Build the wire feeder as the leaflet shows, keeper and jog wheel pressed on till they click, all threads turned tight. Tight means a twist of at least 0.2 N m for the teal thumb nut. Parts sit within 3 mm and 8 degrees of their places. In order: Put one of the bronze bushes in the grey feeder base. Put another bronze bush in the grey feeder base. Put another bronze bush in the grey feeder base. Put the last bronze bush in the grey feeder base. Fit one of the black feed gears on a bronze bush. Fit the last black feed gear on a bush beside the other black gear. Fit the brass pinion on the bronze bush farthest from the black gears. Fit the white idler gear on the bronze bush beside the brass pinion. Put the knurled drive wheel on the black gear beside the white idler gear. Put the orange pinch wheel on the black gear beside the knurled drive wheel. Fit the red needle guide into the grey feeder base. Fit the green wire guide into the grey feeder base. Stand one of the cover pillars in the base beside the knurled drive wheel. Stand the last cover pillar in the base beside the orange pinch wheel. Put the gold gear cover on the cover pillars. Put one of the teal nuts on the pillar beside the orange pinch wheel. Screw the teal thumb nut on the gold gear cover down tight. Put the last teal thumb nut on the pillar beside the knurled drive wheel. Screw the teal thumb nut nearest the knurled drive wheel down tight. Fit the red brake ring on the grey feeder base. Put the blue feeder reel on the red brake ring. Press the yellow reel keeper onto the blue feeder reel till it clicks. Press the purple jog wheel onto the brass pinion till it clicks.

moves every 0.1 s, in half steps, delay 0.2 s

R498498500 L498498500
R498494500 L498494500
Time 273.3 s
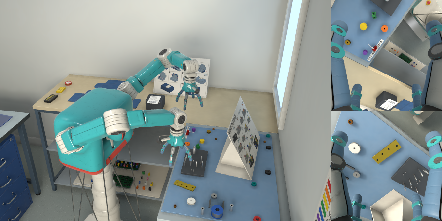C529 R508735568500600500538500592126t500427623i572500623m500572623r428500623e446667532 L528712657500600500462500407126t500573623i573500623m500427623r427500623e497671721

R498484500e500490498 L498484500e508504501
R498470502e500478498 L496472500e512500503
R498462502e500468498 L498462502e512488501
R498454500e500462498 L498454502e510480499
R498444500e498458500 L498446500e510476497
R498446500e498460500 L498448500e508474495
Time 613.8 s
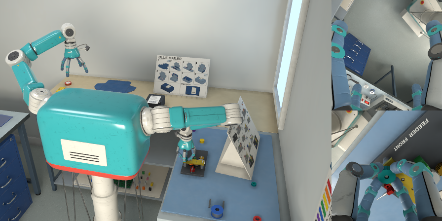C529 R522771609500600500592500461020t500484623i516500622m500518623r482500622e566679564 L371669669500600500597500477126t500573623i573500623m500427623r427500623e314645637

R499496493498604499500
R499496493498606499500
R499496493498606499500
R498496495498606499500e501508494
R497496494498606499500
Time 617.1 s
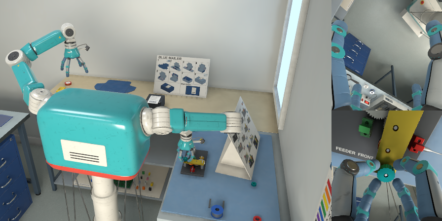C529 R522771608500600500452500412031t500478623i522500623m500522623r478500623e566685560 L371669668500600500597500477126t500573623i573500623m500427623r427500623e314645637

R498498499501396503500e501480512
R500498500502398501500
R501496498502398501500
R499496497502396501500
R499498497502396501500
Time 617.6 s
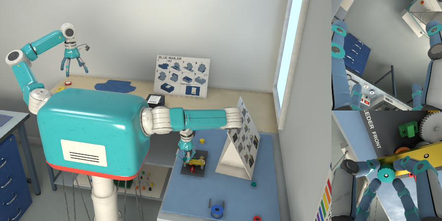C529 R522771608500600500546500411031t500478623i522500623m500522623r478500623e566681563 L371669668500600500597500477126t500573623i573500623m500427623r427500623e314645637

R499498497500396500500
R500498500500398500500e497486514
R500498500502398501500
R500498500502396501500
R499496497500396500500
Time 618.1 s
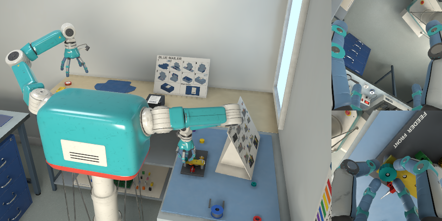C529 R522771608500600500600500499031t500478623i522500623m500522623r478500623e566677566 L371669668500600500597500477126t500573623i573500623m500427623r427500623e314645637

R499496497500398500500
R498498499499398502500e498484512
R501498498499396502500
R501498498502398501500
R499498497502398501500
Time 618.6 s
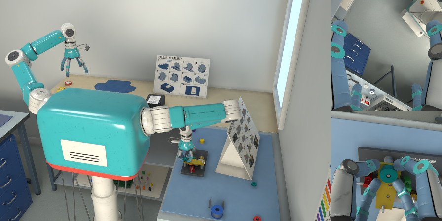C529 R522771608500600500564500577031t500478623i522500623m500522623r478500623e565674568 L371669668500600500597500477126t500573623i573500623m500427623r427500623e314645637

R498496499502396501500e493484517
R500496500500396500500
R500498500500398500500
R501498498500402500500
R501498498502426501500
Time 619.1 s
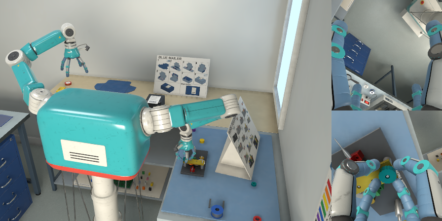C529 R522771608500600500462500593031t500478623i522500623m500522623r478500623e564670572 L371669668500600500597500477126t500573623i573500623m500427623r427500623e314645637

R499500497500454500500
R499498497500478500500
hold
hold
Rt500504500i497500500m500496500r504500500
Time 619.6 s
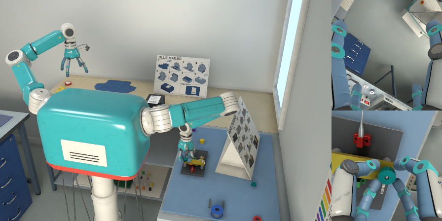C529 R522771608500600500429500571031t500478623i522500623m500522623r478500623e564669573 L371669668500600500597500477126t500573623i573500623m500427623r427500623e314645637

R500498500500502500500t500505500i496500500m500495500
Rt500505500m500495500r504500500
R499498497500502500500t500505500i496500500m500500499r499500500
R499498497500504500500t500505500i496500500m500500499r499500500
R499498497500512500500t500500499i496500501
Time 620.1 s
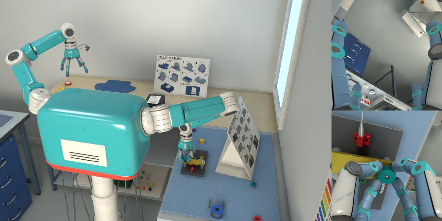C529 R522771608500600500430500571024t500483624i518500623m500520624r480500623e564669573 L371669668500600500597500477126t500573623i573500623m500427623r427500623e314645637

R500498500500548500500t500504498i496500498m500494498r506500498
R500498500498584499500t500511494i487500492m500483492r516500492
R500498500498600499500t500515492i481500488m500477488r522500489e504508493
R501496498501604498500i481500489r519500490
R501496498501604498500t500515492i480500488m500478488r519500490
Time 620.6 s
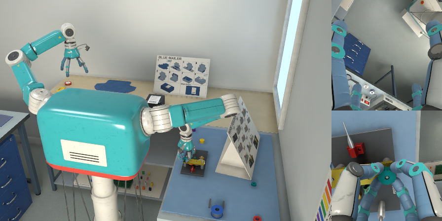C529 R522771608500600499477500597020t500485623i516500622m500519623r482500622e564671571 L371669668500600500597500477126t500573623i573500623m500427623r427500623e314645637

R501496498498604499500
R503496499498604499500t500516491i477500486m500476486r522500488
R504496497498604499500t500518490i475500484m500473484r524500486
R504496497501606498500t500519489i474500483m500472483r525500485e502506492
R504496497499604497500
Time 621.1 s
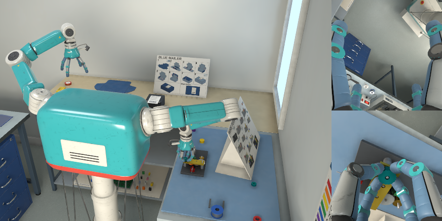C529 R522771608499600500569501572019t500486622i516500622m500518622r483500622e565675568 L371669668500600500597500477126t500573623i573500623m500427623r427500623e314645637

R503496495498604499500
R503496495498604499500
R503496495499606497500
R503496495499604497500
R501496494498604499500m501473483
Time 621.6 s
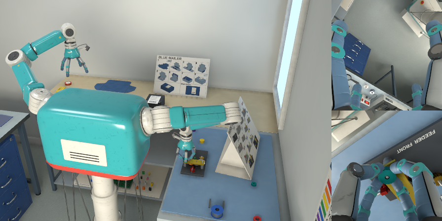C529 R522771609500600500598500482019t500485623i516500622m500518622r483500622e566679565 L371669669500600500597500477126t500573623i573500623m500427623r427500623e314645637

R501496494498606499500m501473483e503508490
R502496492498606499500m501473483
R499496493498604499500m501473483
R499496493498604499500m501473483
R499496493498604499500m502473483e502506492
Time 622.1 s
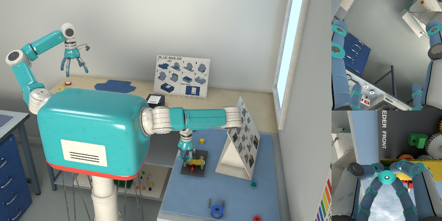C529 R522771609500600500538500408019t500485623i516500622m500518622r483500622e566682563 L371669669500600500597500477126t500573623i573500623m500427623r427500623e314645637

R497496492498604499500m502473484
R497496492498604499500m502473484
R497494494498606499500m502473484
R497496494498606499500m502473483
R496496495500606500500m502473483
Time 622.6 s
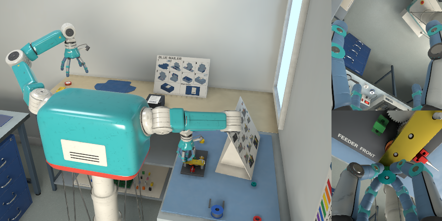C529 R523771609500600500444500417019t500485623i515500622m500518623r483500622e566686560 L371669669500600500597500477126t500573623i573500623m500427623r427500623e314645637

R496494495500604500500m502473483e500510491
R496496495500606500500m502473483
R497496496499600502500m502474483
R495496497499562502500t501520488m502473483
R495496502500522500500t501518489i477500485m502473483r528500483
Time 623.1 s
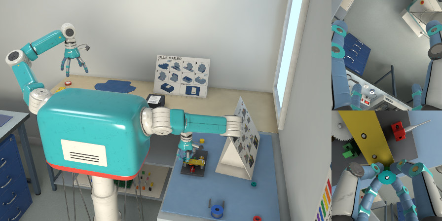C529 R523771607500600500400500504019t500486623i513500621m500518623r480500623e566689557 L371669668500600500597500477126t500573623i573500623m500427623r427500623e314645637

R495496504i479500486m502473483
Rm502473483
R496496503502506501500m502473483r529500482
R496496503502524501500m501473483
R496496503500544500500
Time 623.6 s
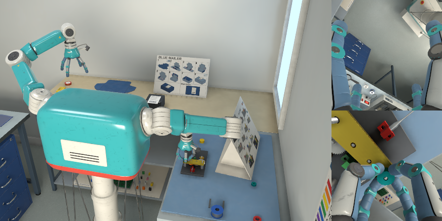C529 R523771608500600500401500512019t500486623i513500621m500518623r481500623e566690556 L371669668500600500597500477126t500573623i573500623m500427623r427500623e314645637

R496496503500554500500
R497496501500552500500e498506499
R496496503500532500500
R497496505500512500500
hold
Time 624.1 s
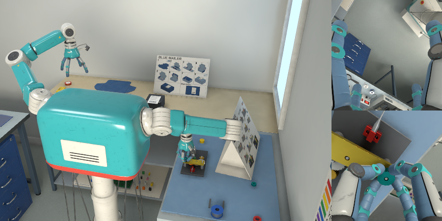C529 R522771607501600499412501547018t500487622i513500621m500518623r480500623e566692556 L371668668500600500597500477126t500573623i573500623m500427623r427500623e314645637

R497496505502502501500
Rt500514492i484500491m500478488r523500488
Rt500505498i494500497m500492497r508500497
R499496506502500501500t500499500i501500500m500501500r499500500
Rt500498500i502500500m500502500r498500500
R498496504500492500500t500498500i502500500m500503500r497500500
R499498502500456500500t500498499i502500499m500503500r496500500
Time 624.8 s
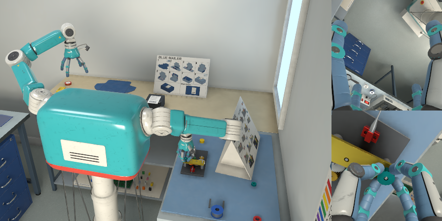C529 R522771608500600500412500548022t500484623i515500622m500520623r479500623e566692556 L371669668500600500597500477126t500573623i573500623m500427623r427500623e314645637

R500498500502418501500t500498499m500502500r499500500
R500496500502404501500m500500499r501500500
R498496499500400500500m500499500e502482514
R499498497500400500500m500499500
R499498497499400502500t500501500
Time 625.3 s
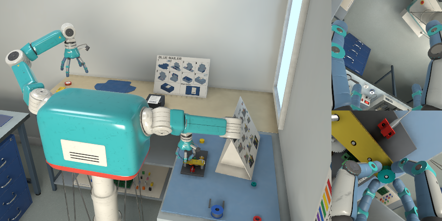C529 R522771608500600500400500490028t500481622i518500621m500522623r477500623e566689558 L371669668500600500597500477126t500573623i573500623m500427623r427500623e314645637

R499498497500402500500
R500498500502404501500
R498498499502428501500e500488509
R499496497500456500500
R499496497500478500500
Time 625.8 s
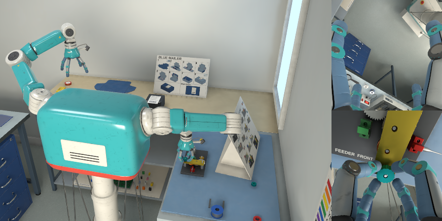C529 R522771608500600500447500415028t500481623i518500621m500521623r478500623e566685560 L371669668500600500597500477126t500573623i573500623m500427623r427500623e314645637

Rt500502499
hold
hold
Rt500499500i499500502m500496500r505500500
R498498499500502500500
Rm500496500r505500500
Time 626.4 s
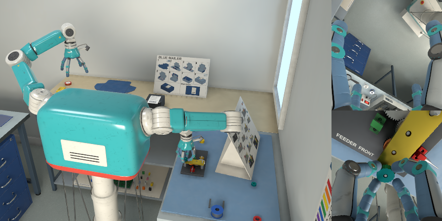C529 R522771608500600500460500409028t500480623i518500621m500521623r478500623e566685560 L371669668500600500597500477126t500573623i573500623m500427623r427500623e314645637

R501498498500502500500i501500500m500495500r506500500
R501498498500504500500r501500500
R501498498500512500500t500504499i493500498m500495498r507500497
R501498498500540500500t500510496i484500493m500487493r516500492
R501498498500572500500t500512494i481500491m500484490r519500489
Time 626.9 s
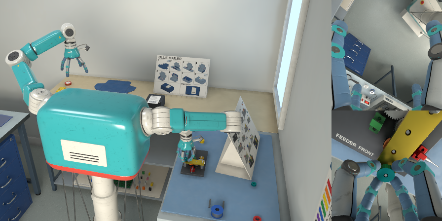C529 R522771608500600500457500410024t500479623i519500623m500516624r482500624e566685560 L371669668500600500597500477126t500573623i573500623m500427623r427500623e314645637

R500498500498586499500t500513493i481500489m500482489r522500487
R500496500498588499500t500514493i479500488m500480488r524500486e499508497
R503496499501590498500t500517491i477500486m500479487r526500484
R504496500501584498500t500520489i475500484m500478486r528500482
R503496499500552500500
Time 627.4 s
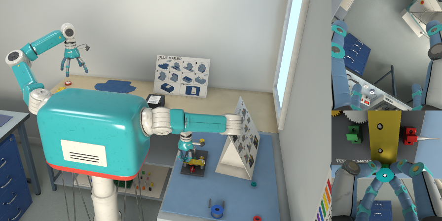C529 R522771608500600500406500467020t500481622i516500622m500514621r483500623e566688558 L371669668500600500597500477126t500573623i573500623m500427623r427500623e314645637

R504496497498520499500
R504498500m499478486
hold
R504496500501504498500
R504496500501524498500i477500485m499479486
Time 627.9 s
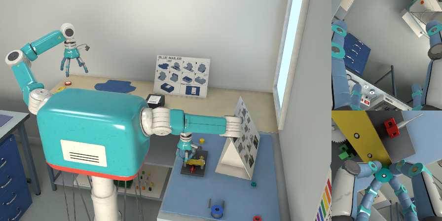C529 R521771608499600499401499489019t500481622i514500622m500513621r482500623e566689558 L371669668500600500597500477126t500573623i573500623m500427623r427500623e314645637

R504498500500544500500m499479486
R506498501500554500500m498479486
R505498498498554499500i477499485m498479487r529499481
R503498499499534497500i476499485m498477486r529499481
Rt500517490i476499484m498476485r529499481
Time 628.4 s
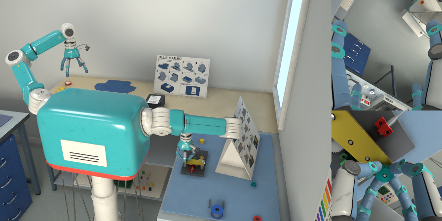C529 R522771608499600500402499521019t500482622i515500622m500515622r482500623e566691556 L371669668500600500597500477126t500573623i573500623m500427623r427500623e314645637

R503498499500504500500m498476485
Rm497476485
Rm497476485
Rt500513493i481500489m498481490r523500487
R503498499500500500500t500505498i493500497m499493497r508500497
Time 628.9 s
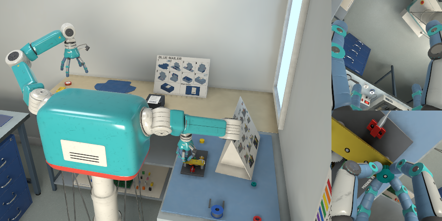C529 R522771608499600500405500530020t500482622i515500622m500515622r482500623e566692556 L371669668500600500597500477126t500573623i573500623m500427623r427500623e314645637

Rt500499500i501500500m500501500r499500500
Rt500498500i502500500m500502500r498500500
R503498499501492498500t500498500i502500500
R501498498500452500500e502484510
R501498498500414500500t500501500
R500498500502398501500
R499498497502394501500m500499499
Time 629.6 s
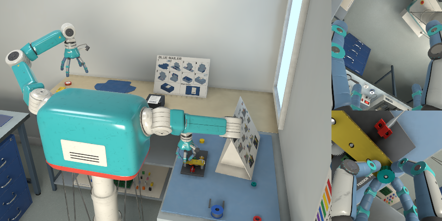C529 R522771608500600500400500496026t500480622i518500622m500519623r480500624e566689558 L371669668500600500597500477126t500573623i573500623m500427623r427500623e314645637

R499496497502392501500
R499496497500394500500m500499499
R498496499500394500500e500484513
R498498499502394501500
R499498497502394501500t500501499
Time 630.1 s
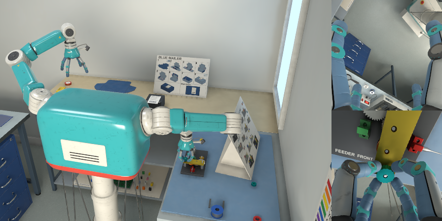C529 R522771608500600500451500413024t500480622i518500622m500518622r479500624e566685560 L371669668500600500597500477126t500573623i573500623m500427623r427500623e314645637

R499498497500392500500
R498498499500392500500e499484515
R498498499499392502500
R499496497501394503500
R501496498502394501500t500502500i498500499
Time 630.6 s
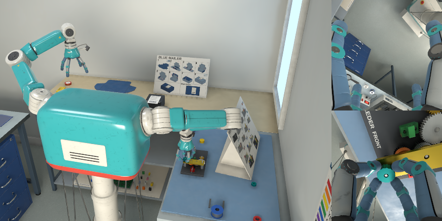C529 R522771608500600500548500412024t500480622i519500623m500518621r479500624e566681563 L371669668500600500597500477126t500573623i573500623m500427623r427500623e314645637

R499498497502392501500
R498498499500398500500e496486516
R499498497500424500500i497500499
R499496497500452500500m500500501
R499496497500478500500t500501499i496500498
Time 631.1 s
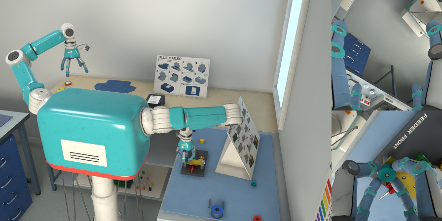C529 R522771608500600500599500489024t500481622i519500623m500518622r479500624e566678565 L371669668500600500597500477126t500573623i573500623m500427623r427500623e314645637

Rm500499500
hold
Ri495500498
R499498497t500497501i501500500m500501500r505500499
Ri502500501m500502501r506500500
Rr506500500
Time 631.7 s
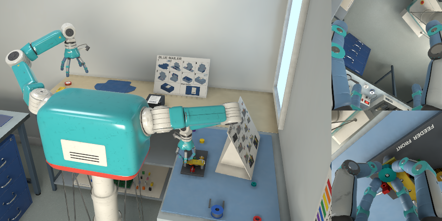C529 R522771608500600500600500495025t500480622i520500622m500519622r481500623e566678566 L371669668500600500597500477126t500573623i573500623m500427623r427500623e314645637

R501498498500502500500t500501500i497500499m500497499r504500498
Rt500510496i485500493m500485493r514500492
R500496500500504500500t500517492i475500486m500476486r523500485
R500496500500512500500t500517491i473500484m500475484r525500483
R498496499500546500500m500476485
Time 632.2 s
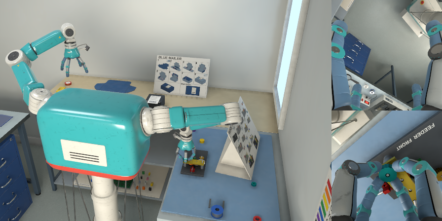C529 R522771608500600500600500493020t500483621i519500622m500516622r486500622e566678566 L371669668500600500597500477126t500573623i573500623m500427623r427500623e314645637

R498496499500584500500t500515492i475500485
R500496500500600500500
R499496502501604498500t500515491m500478486e501510494
R501496503499604497500i473500484m500479487r522500486
R501496503499606497500
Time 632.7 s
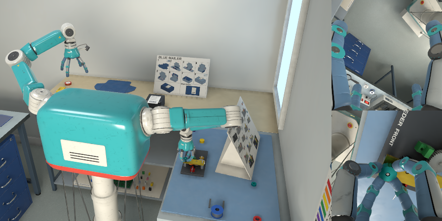C529 R522771608500600500570500429019t500482622i520500622m500514621r487500621e566681563 L371669668500600500597500477126t500573623i573500623m500427623r427500623e314645637

R503496504501606498500m500482489
R504496502500606500500
R504496502501606498500e501506494
R505498503499606497500
R503498499498606499500t500517490i476499485m500480488r525499483
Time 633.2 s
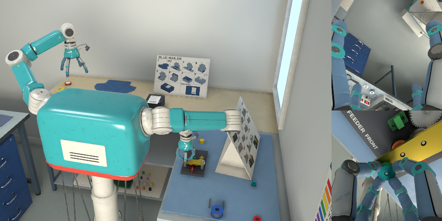C529 R522771608500600500479500402020t500481622i518500622m500514621r485500622e566684561 L371669668500600500597500477126t500573623i573500623m500427623r427500623e314645637

R504498500498606499500
R505498498498606499500
R504498497499600497500t500516491i476499486r525499483
R505498496499562497500i476499485r524499483
R503498495i476498486m500479487r525499483
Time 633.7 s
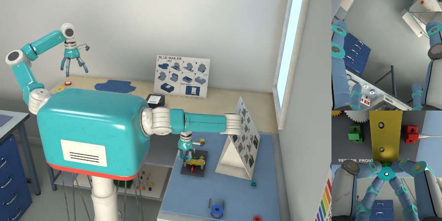C529 R522771609500600500408500461019t500482621i518500621m500515621r485500622e566688558 L371669668500600500597500477126t500573623i573500623m500427623r427500623e314645637

R503498495500506500500i476498486r526498483
Ri477498486r526498483
Ri477498486r525498483
R503498495498504499500i477498486r525498483
R502498496498524499500i477498486m499479486r525498483
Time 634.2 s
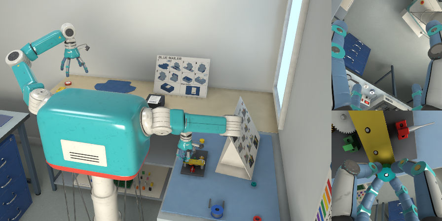C529 R522771609500600500405500470020t500482621i517500621m500515621r485500622e566689558 L371669668500600500597500477126t500573623i573500623m500427623r427500623e314645637

R502498496498546499500i477498487m499478487r526498483e501500498
R502498496500556500500i477498486m499478486r526498483
R503500495498552499500i476498486m499479487r526498483
R505500491498534499500i475498485m499480488r524498484
R502498492i475498485m499479488r524498484
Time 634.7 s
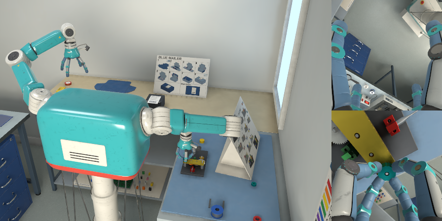C529 R522771609500600500400500506019t500482621i518500622m500515621r486500622e566690558 L371669669500600500597500477126t500573623i573500623m500427623r427500623e314645637

Ri476498485m499479487r525498484
Ri476498485m498478486r525498483
R501500494500504500500i476498485m498478486r525498483
R501500494498526499500i476498485m498478486r525498483
R501498494498548499500i476498485m498478486r525498483
R501500494498558499500i476498486m498478487r525498484
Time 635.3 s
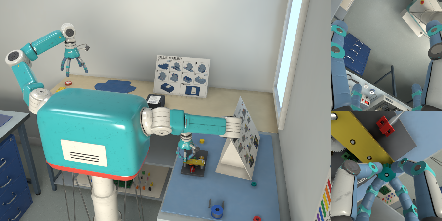C529 R522771609500600501401500516019t500482621i518500622m500515621r485500622e566691557 L371669668500600500597500477126t500573623i573500623m500427623r427500623e314645637

R501500494498558499500i476498486m498478487r525498484
R500500491498536499500i475497485m498480487r524498484
R501500489500514500500i474497484m498480488r523497485
Ri474497484m498479487r524497484
Ri475497484m498479487r524497484
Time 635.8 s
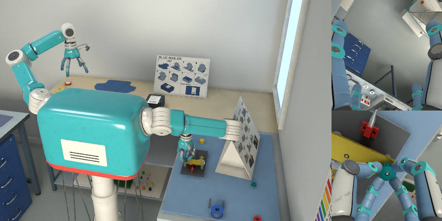C529 R522771609500600500416500554020t500482621i519500622m500515621r486500621e566693556 L371669669500600500597500477126t500573623i573500623m500427623r427500623e314645637

Rt500512494i480498489m498483491r519498489
Rt500504498i493499497m499494497r507499497
R499500493497498501500t500499500i501500500m500501500r499500500
R499500493t500499500i501500500
R499500493500490500500
R498500495500452500500e501490507
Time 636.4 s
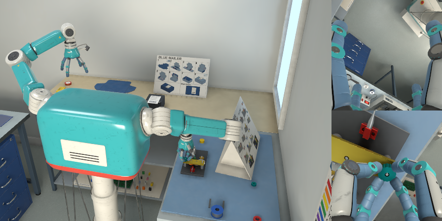C529 R522771609500600500416500554023t500481621i519500622m500517622r483500622e566693556 L371669668500600500597500477126t500573623i573500623m500427623r427500623e314645637

R498498495500412500500
R500498496500392500500r503500499
R499498497500390500500m500497499r504500499
R499498497499390502500r505500498e502480514
R500498496499390502500t500501500m500496499
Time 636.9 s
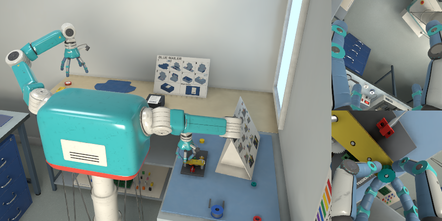C529 R522771608500600500400500490024t500481621i519500622m500518622r482500623e566689558 L371669668500600500597500477126t500573623i573500623m500427623r427500623e314645637

R500498496502390501500m500497499r506500498
R500498496502392501500
R501496498502392501500r506500497
R501496498500390500500t500502499m500497498r506500497e500482513
R501498498500390500500r506500497
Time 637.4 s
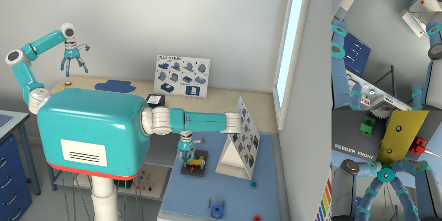C529 R522771608500600500458500409023t500480622i519500622m500517622r483500623e566685560 L371669668500600500597500477126t500573623i573500623m500427623r427500623e314645637

R501498498502390501500
R502498496502390501500t500502499m500497499r506500498
R503496499502390501500e498484512
R503496499500390500500t500503499
R500498500502390501500r505500498
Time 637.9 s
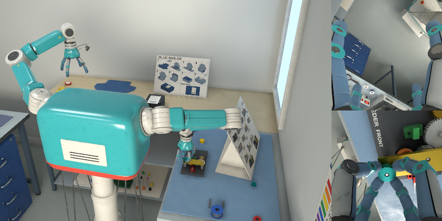C529 R522771608500600500557500418023t500480621i521500622m500516621r484500622e566681563 L371669668500600500597500477126t500573623i573500623m500427623r427500623e314645637

R500498500502390501500t500503498
R500498500502390501500i498500499e498484512
R499498502501392503500
R499496502499390502500i497500499r504500498
R499496502502390501500i496500500m500496499
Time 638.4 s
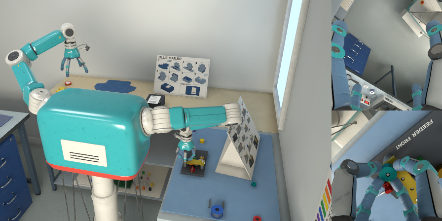C529 R522771608500600500598500518022t500482620i522500622m500517622r485500622e566677566 L371669668500600500597500477126t500573623i573500623m500427623r427500623e314645637

R497498501502390501500i496500500
R497496501502390501500t500502500i496500499m500495498r504500498e494486515
R496498498499396502500
R496498498500422500500t500501500i496500498
R496498498500452500500m500494497
